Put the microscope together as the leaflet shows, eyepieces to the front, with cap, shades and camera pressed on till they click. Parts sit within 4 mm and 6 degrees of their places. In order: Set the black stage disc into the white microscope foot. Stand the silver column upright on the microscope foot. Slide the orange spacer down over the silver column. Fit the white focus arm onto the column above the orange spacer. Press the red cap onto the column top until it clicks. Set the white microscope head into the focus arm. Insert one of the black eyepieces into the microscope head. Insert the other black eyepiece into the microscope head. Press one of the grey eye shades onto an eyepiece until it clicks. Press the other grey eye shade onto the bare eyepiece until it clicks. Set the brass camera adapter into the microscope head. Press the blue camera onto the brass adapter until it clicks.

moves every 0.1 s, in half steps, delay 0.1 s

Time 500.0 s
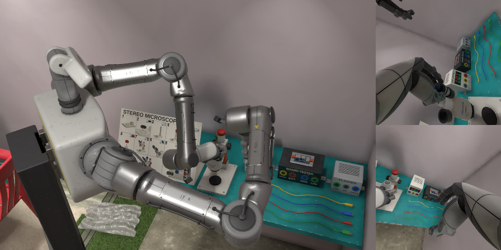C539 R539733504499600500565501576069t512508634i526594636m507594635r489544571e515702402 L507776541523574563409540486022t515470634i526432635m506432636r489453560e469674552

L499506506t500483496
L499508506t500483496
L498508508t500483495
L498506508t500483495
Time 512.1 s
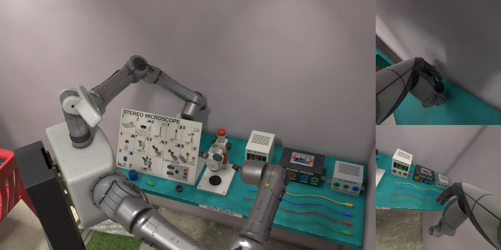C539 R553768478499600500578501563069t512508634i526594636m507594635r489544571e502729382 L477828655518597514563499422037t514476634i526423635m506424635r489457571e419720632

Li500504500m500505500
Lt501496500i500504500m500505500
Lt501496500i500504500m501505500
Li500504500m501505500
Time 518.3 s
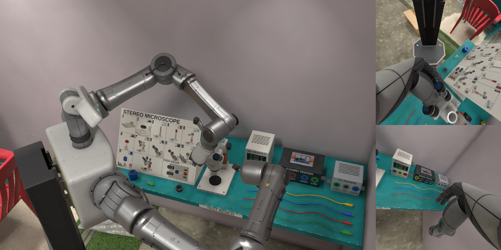C539 R553768479499600500578501563069t512508634i526594636m507594635r489544571e503729382 L492774545510567574561437549022t515471634i526433635m506431635r488453560e458692582

L498506504t496490497
L498504504t496490498
L497506505t496490498
L496508507t496490498
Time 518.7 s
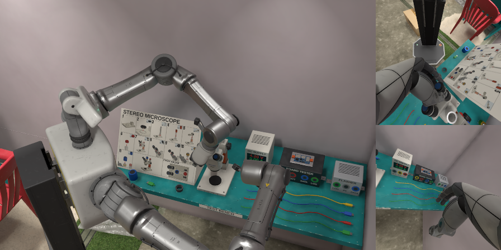C539 R553768479499600500578501563069t512508634i526594636m507594635r489544571e503729382 L493775546508566574561437549023t515471634i526433635m506431635r488453560e459693582

L498508508t496489497
L498506508t496489497
L499506506t496489497
L499508506t496490497
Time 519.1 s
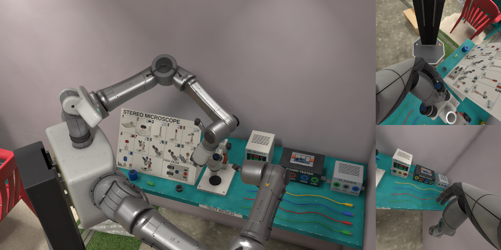C539 R553768479499600500578501563069t512508634i526594636m507594635r489544571e503729382 L493776547509566574561437549022t515471634i526433635m506431635r488453560e459694583

L498508508t496490497
L498508508t496490497
L498508508t496490498
L499508506t496490498
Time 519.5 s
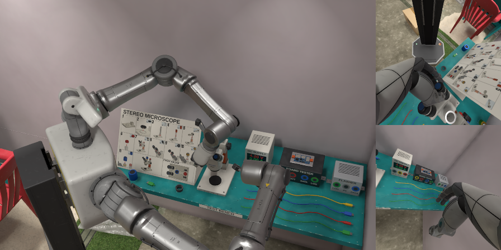C539 R553768479499600500578501563069t512508634i526594636m507594635r489544571e503729382 L494778549509566574561437549023t515471634i526433635m506431635r488453560e459695583

L501506507t496490498
L499506506t496489497
L497504505t496489497
Lt496489497
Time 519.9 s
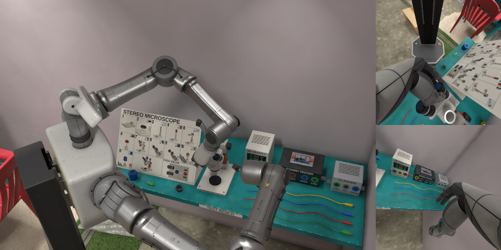C539 R553768479499600500578501563069t512508634i526594636m507594635r489544571e503729382 L494780550508566574561437549023t515471634i526433635m506431635r488453560e459696584

Lt495490497
Lt495490497
Lt495490497
Lt495490497
Lt498495499i499502499m500503499
Lt500500501i500500501m500501500
Lt500501500i500499500m500499500
hold
L497500501t500500499i500499499m500499499
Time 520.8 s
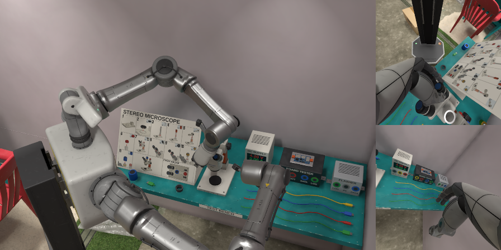C539 R553768478499600500578501563069t512508634i526594636m507594635r489544571e503729382 L494780550509566574561437549025t515473634i526432636m506430635r488453560e459696584

Lt500501500i500498500m500498500
L492490494t499505500i500494500m500494500
L487476482500502500500t499508500i500489500m500490500r500502505
L477470479499506502500t498510500i500487500m500489500r500501505
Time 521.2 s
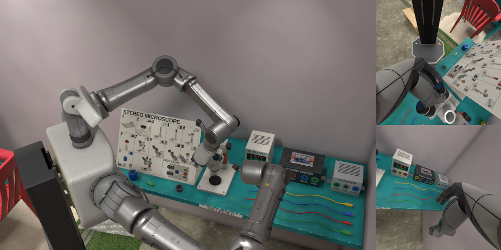C539 R553768479499600500578501563069t512508634i526594636m507594635r489544571e503729382 L494779549509566574561437549032t514475634i526428635m506426635r488453560e459696584

L466476487496516507500t498511500i499487500m500489500r500501506
L459484501496524512500t498510500i499489500m500490500r501501506
L455492513495528513500t499506500
L453496516496532516500t500502500r501502504
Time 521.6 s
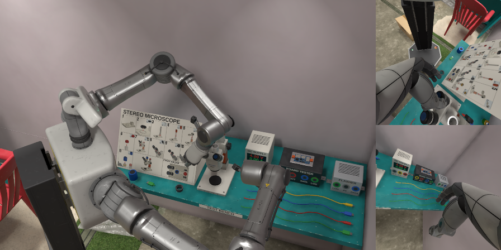C539 R553768478499600500578501563069t512508634i526594636m507594635r489544571e503729382 L487774547515568571570442541059t512488634i525412635m506412635r489455568e457692584

L452496518495532518500r500501502
L453496516496532516500
L453496516494532515500
L454498515494532515500
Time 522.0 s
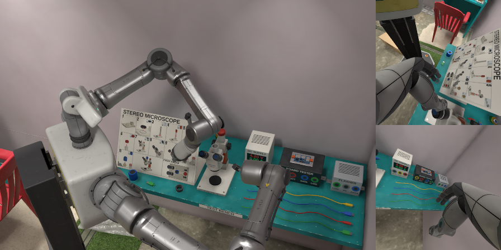C539 R553768479499600500578501563069t512508634i526594636m507594635r489544571e503729382 L478773550524573564585452523062t512488634i525410635m506410635r489457571e454691589

L458502516496532516500
L463508515495532518500e502508501
L469514513495532518500
L475522510496532516500
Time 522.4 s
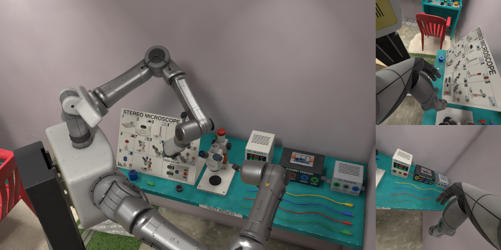C539 R553768479499600500578501563069t512508634i526594636m507594635r489544571e503729382 L470774553529579554593464502062t512488634i525410635m506410635r489457571e452690593

L480528508496532516500
L486534506494532515500
L491538504494534515500
L494542503494534515500
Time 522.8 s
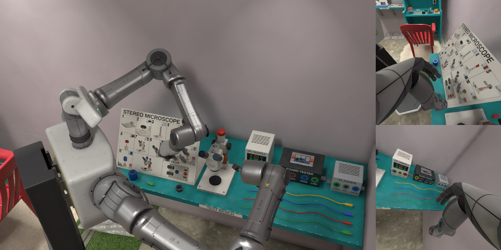C539 R553768479499600500578501563069t512508634i526594636m507594635r489544571e503729382 L467781554532585543595475480062t512488634i525410635m506410635r489457571e452694595

L494544503496532516500
L494544503496532516500
L495542504495532513500
L495544504495532513500
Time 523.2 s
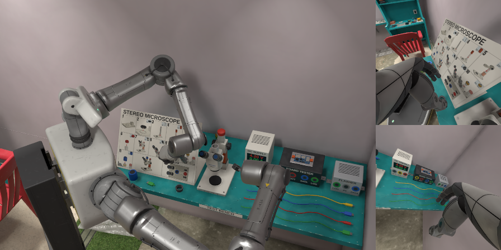C539 R553768479499600500578501563069t512508634i526594636m507594635r489544571e503729382 L467791554531590532589485457062t512488634i525410635m506410635r489457571e455701594

L495544504494534515500
L496544503494534515500
L496544503494532515500
L496542503494532515500
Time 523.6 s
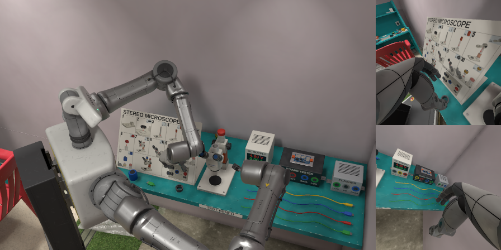C539 R553768479499600500578501563069t512508634i526594636m507594635r489544571e503729382 L466801554527594521577493436062t512488634i525410635m506410635r489457571e456707594

L495542504494534515500
L495544504495534513500
L496544503495532513500
L497544501495530513500
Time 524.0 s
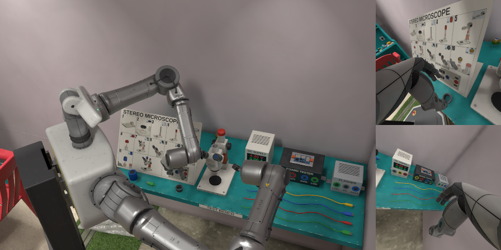C539 R553768479499600500578501563069t512508634i526594636m507594635r489544571e503729382 L466811555520597511559498419062t512488634i525410635m506410635r489457571e457713593

L496544503495530513500
L496542503496524512500
L496542503497514505500
L497538501499506502500
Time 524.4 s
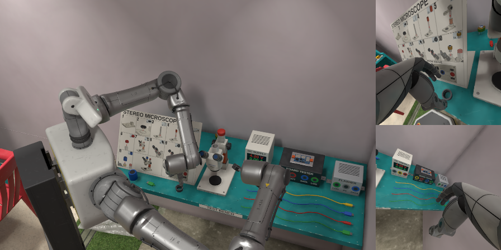C539 R553768479499600500578501563069t512508634i526594636m507594635r489544571e503729382 L466820555512599505542500409062t512488634i525410635m506410635r489457571e459718592

L497528501
L497518501
L497512501
L497506501
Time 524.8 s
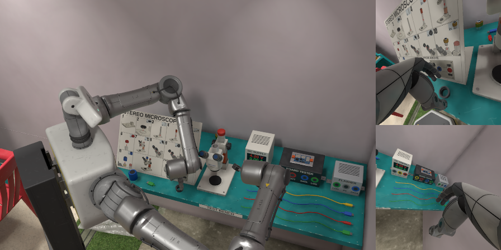C539 R553768479499600500578501563069t512508634i526594636m507594635r489544571e503729382 L466826555511599505540500409062t512488634i525410635m506410635r489457571e459723591

hold
hold
hold
L496512500t501496500i500504500m500503500
L497524501500502500500t501495500i500505500m500505500
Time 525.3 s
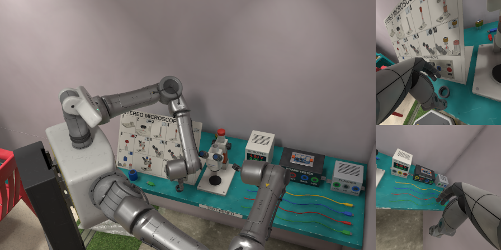C539 R553768479499600500578501563069t512508634i526594636m507594635r489544571e503729382 L466827555511599505541500409062t512488634i525410635m506410635r489457571e459724591

L497530501t501495500i500505500
L498530499t501496500i500505500m500504500
L498526499t501496500i500505500m501504500
L497518501i500505500m501504500
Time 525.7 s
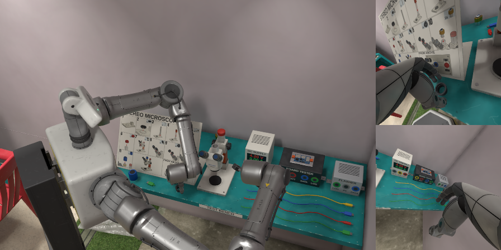C539 R553768479499600500578501563069t512508634i526594636m507594635r489544571e503729382 L466833555511599505540500408050t513483634i525417635m506416635r489457571e460728590

L495508502t501496500i500505500m500504500
Lt501496500i500505500m500504500
L497500501i500505500m500504500
Lt501496500i500505500m500504500
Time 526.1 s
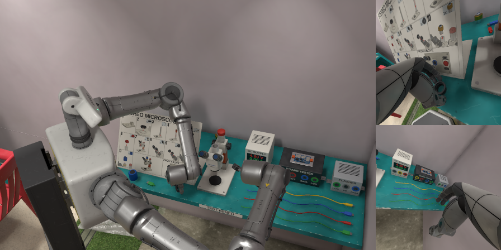C539 R553768479499600500578501563069t512508634i526594636m507594635r489544571e503729382 L466835555511599505540500408040t514478634i525423635m507421635r489457571e460730589

Li500505500m500504500
Lt501496500i500505500m500504500
Lt501496500i500505500m500504500
Lt500501500i500499500m500504500
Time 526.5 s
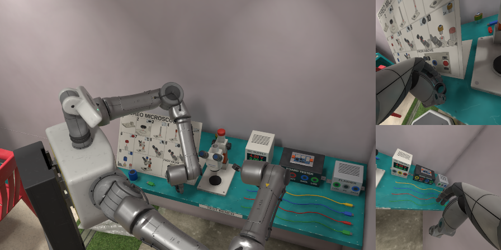C539 R553768479499600500578501563069t512508634i526594636m507594635r489544571e503729382 L466835555511599505540500408032t514475634i525428636m507426635r489457571e460730589

Lt500499500i500501500m499500500
Lt501492499i500504499m500502499r500500499
Lt501484497i499508498m500504498r500500497
Lt501487497i499506498
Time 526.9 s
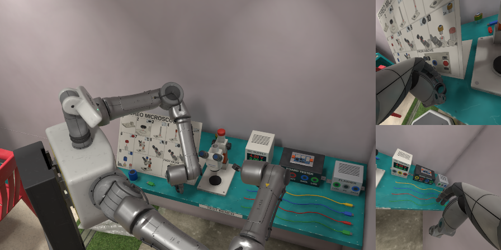C539 R553768479499600500578501563069t512508634i526594636m507594635r489544571e503729382 L466835555511599505540500408031t514475634i526429636m507426635r489457571e460730589

L497498501t501487497i499508498m500506498r500500497
L497480501t501487497r500500497
L496462500t501487497m500507498r500500497
L496452498502492496500t501486497r500500497
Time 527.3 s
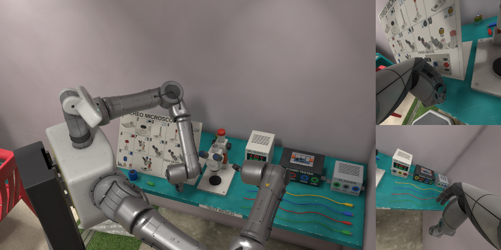C539 R553768479499600500578501563069t512508634i526594636m507594635r489544571e503729382 L466832555511599505540500408029t515474634i526429635m507427635r489456566e460729590

L499450497502484492500t501486497r500499497e503468495
L502452496504476488500t501485497i498508498r500499497
L503454495506472485500t501483496i498509498m499508498r500499497
L504454493506470485500t501482496r500499498
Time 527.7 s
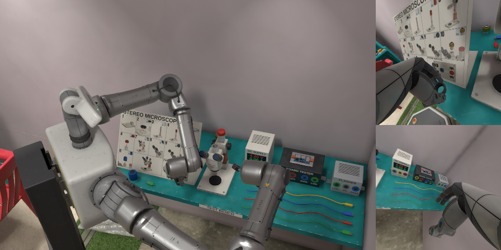C539 R553768478499600500578501563069t512508634i526594636m507594635r489544571e503729382 L466821554517598509552499415029t515474634i526429635m507427635r489456563e459721591

L503456495506468485500t501483496r500499498
L503456495506468485500t501483495i499510497r500499499
L503454495506468485500t501483496m500508497r500499499
L504454493506468485500t501483496
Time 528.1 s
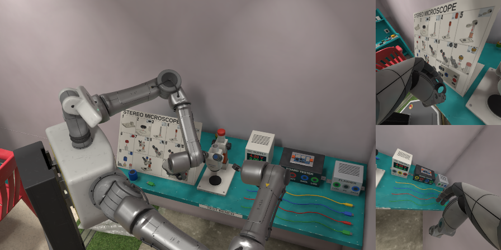C539 R553768479499600500578501563069t512508634i526594636m507594635r489544571e503729382 L468811553525595518570495429029t515473634i526430636m506427635r489454561e459716591

L504456493506470485500t501483496
L504456493506470485500t501482496
L503456495506468485500t501482496
L503454495506468485500t501482496
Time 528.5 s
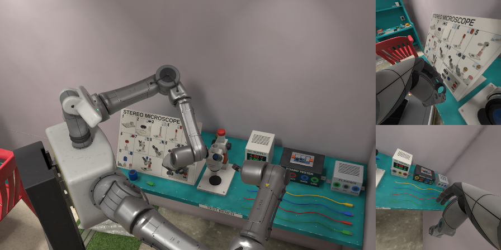C539 R553768479499600500578501563069t512508634i526594636m507594635r489544571e503729382 L470801552530591529584489447029t515474634i526430635m507427635r489454560e459711590

L504454493506470485500t501482496
L505456494506470485500t501482495
L506456492506470485500t501482495
L506458492506468485500t501482495
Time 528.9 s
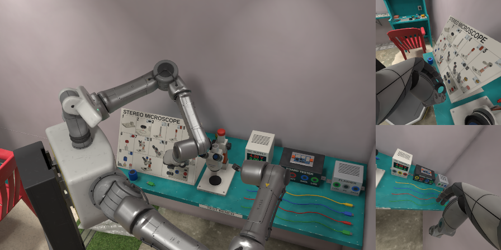C539 R553768479499600500578501563069t512508634i526594636m507594635r489544571e503729382 L472790551532586540593480468029t515474634i526430635m507427635r489454560e458705590

L511460492504468484500t501482496
L515462488504470484500t501482496
L516464486506470485500t501482496
L520468483506470485500t501482496
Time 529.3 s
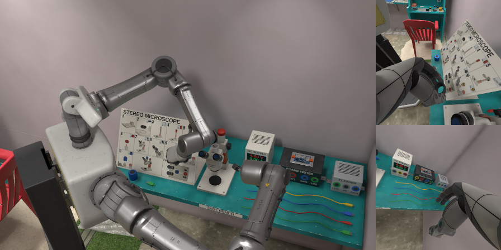C539 R553768479499600500578501563069t512508634i526594636m507594635r489544571e503729382 L475781549531580551595470489029t515474634i526430635m507427635r489454560e457699589

L525470482506468485500t501482495
L528472481506468485500t501482495
L531474480506470485500t501482495
L532474478506470485500t501482496
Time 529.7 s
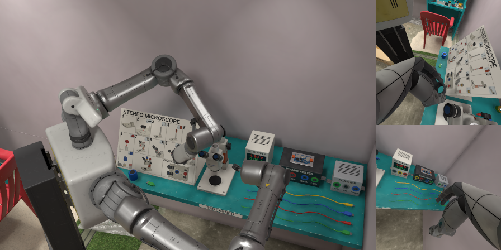C539 R553768479499600500578501563069t512508634i526594636m507594635r489544571e503729382 L481774545526575561591460510029t515474634i526430635m507427635r489454560e458696585

L531474480504470484500t501482496
L527478482504474484500t501482496
L524486488505476487500t501482495
L520502501503484490500t501482495
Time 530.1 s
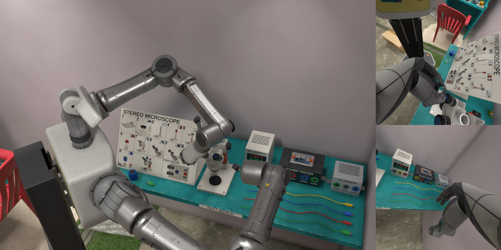C539 R553768479499600500578501563069t512508634i526594636m507594635r489544571e503729382 L488769541519570569582450528029t515474634i526430635m507427635r489454560e460693579

L513516514501492494500t501482495
L507518517t501482496
L502514514500500500500t500482496
L499510511t500482496
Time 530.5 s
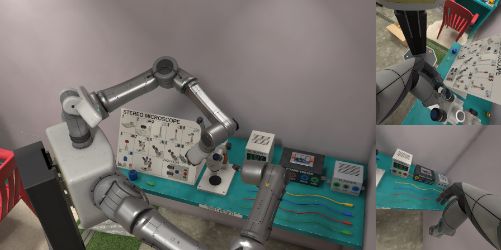C539 R553768479499600500578501563069t512508634i526594636m507594635r489544571e503729382 L491772543517568571578447532029t515474634i526430635m507427635r489454560e460695579

L497506505t500482495
L496502503t500482495
Lt500482495
Lt500482496
Lt500482496
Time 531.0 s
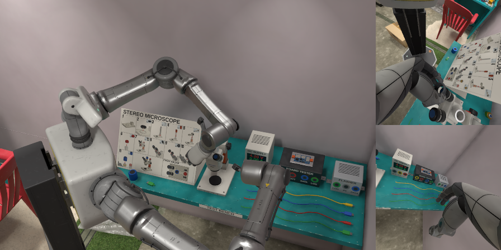C539 R553768479499600500578501563069t512508634i526594636m507594635r489544571e503729382 L492773544517568571579447532029t515474634i526430635m507427635r489454560e460696580

Lt500482496
Lt500482495
Lt500482495
L498502504t500482495
L499504506501500498500t500482496
L498506508t500482496
L496506507t500482496
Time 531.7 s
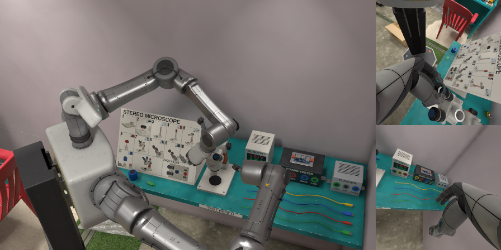C539 R553768479499600500578501563069t512508634i526594636m507594635r489544571e503729382 L492773544518568571578447532029t515474634i526430635m507427635r489454560e460696580

L497506505t500482495
L499506506t500482495
L499506506t500482495
L498506508t500482495
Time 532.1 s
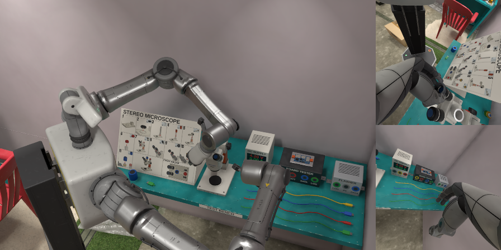C539 R553768479499600500578501563069t512508634i526594636m507594635r489544571e503729382 L492775546518568571578446532029t515474634i526430635m507427635r489454560e460696580

L497504505t500482496
L496502503t500482496
Lt500482496
Lt500482496i498509498
Lt500486497i499507498m500505498
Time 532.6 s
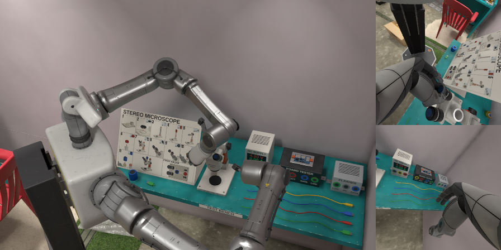C539 R553768478499600500578501563069t512508634i526594636m507594635r489544571e503729382 L492775546518568571578446532029t515474634i526430636m507427635r489454560e460697581

Lt500495499i500502499m500502499
Lt500501500i501500500m500499500
Li500499500
Lt500501500m500499500
Li499499500m500499500
Lt500503500i500497500m500497500
Li500497500
L496498500t500502500m500499500r500501501
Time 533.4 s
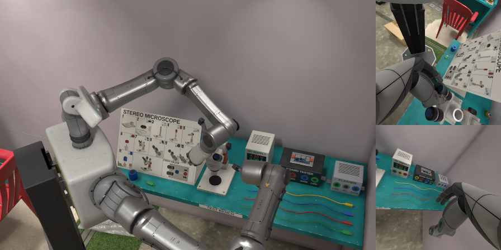C539 R553768479499600500578501563069t512508634i526594636m507594635r489544571e503729382 L493775547518568571578446532035t514477634i526427636m507424635r489454560e460697581

L495496497498502499500t500499500i500497500r500502505
L494492495495504497500t500498500m500500501r500503507
L494490495493504496500m500499500r500502507
L495490497493504496500r500501506
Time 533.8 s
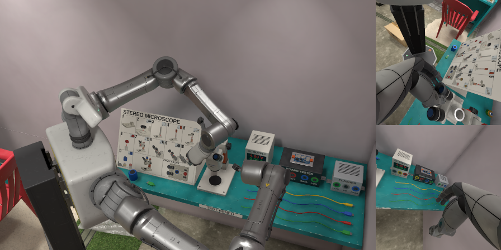C539 R553768478499600500578501563069t512508634i526594636m507594635r489544571e503729382 L492774546520570569578446532037t514477634i526423636m507423635r489457566e460696582

L495492497492504498500r500500504
L496492495494504499500
L496492495495504497500
L494492495495504497500r500500501
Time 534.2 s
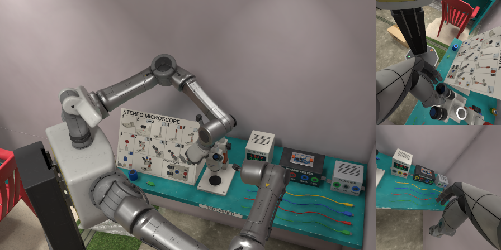C539 R553768479499600500578501563069t512508634i526594636m507594635r489544571e503729382 L492773544523573565578447532037t514476634i526423636m507423635r489457571e458695584

hold
hold
hold
L496504500t500498500i500502500m500501500
L496506500499502497500t501495500i500506500m500504500
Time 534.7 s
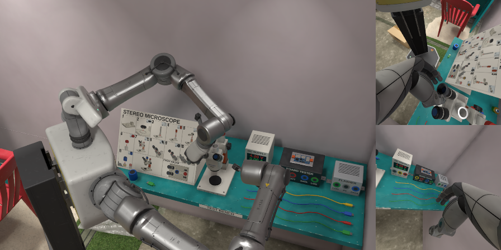C539 R553768479499600500578501563069t512508634i526594636m507594635r489544571e503729382 L492772544525574563578447532037t514476634i526423636m507423635r489457571e458694585

L495504502t501495500
Lt501495500m500504500
L496502503t500496499i499503499m500501500
Lt501485496i499508498m500507498r500499498
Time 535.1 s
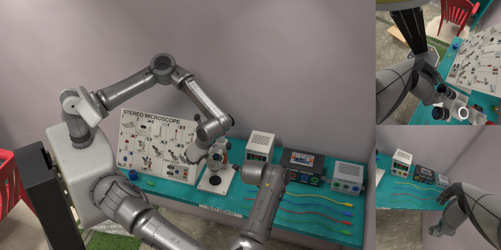C539 R553768479499600500578501563069t512508634i526594636m507594635r489544571e503729382 L492773544526573563578446531027t515471634i526429636m507427635r489457571e457694585

L498504504t500499500i499500500m500502500r500499500
L499506506t500495499i500502500m500503500r500500499
L500508509t499507502i500496501m500498501r500500501
L501512512t498509502
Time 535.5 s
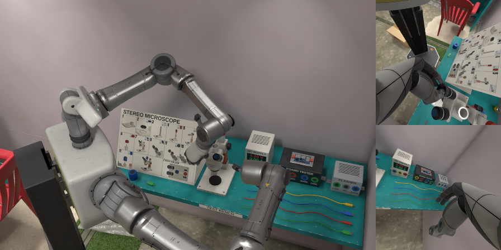C539 R553768478499600500578501563069t512508634i526594636m507594635r489544571e503729382 L492773544526574563578446531015t517463632i525432635m507431634r489456571e458695585

L503516515t498510502m500497502r500500501
L506520519t498511502m500496502
L507522522t498511503m500495503
L506522523t498512503m500493504
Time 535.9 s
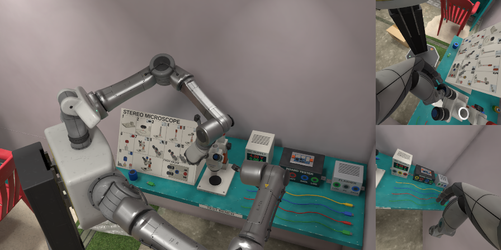C539 R553767478499600500578500563069t512508634i526594636m507594635r489544571e503729382 L492774544526573563578446531017t516465632i525430635m507433633r489456571e458695586

Lt497514504m500493504
L509522522t497515503m500492504
Lt497516503
Lt497517503m500491504
L505518521t496520503i500498500m500488504
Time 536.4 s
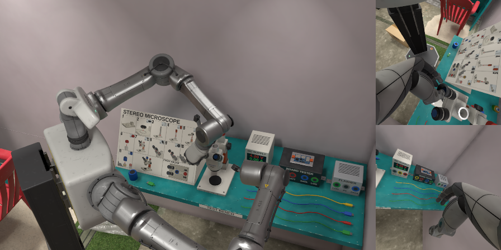C539 R552767478499600500578500563069t512508634i526594636m507594635r489544571e503730383 L492774544527573563578445531017t516464633i525430635m507432634r489456571e458695586

L495496504499500502500t496525503i500494500m500483504
L482472491499502502500t495531502i500491500m500477504
L469464513495510504500t497517499i500489500m500490499
L456464547495516509500t500502499i500489500m500496498
